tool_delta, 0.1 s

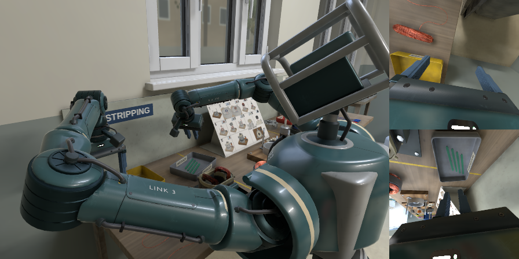R -8 337 905, 18 81 56, -95 0 31, 20. L -248 333 555, 0 100 0, -73 0 -69, 110. Base. Camera 521, 0 32 95, 100 0 0

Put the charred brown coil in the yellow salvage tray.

R500500500 L500500500 B491493500
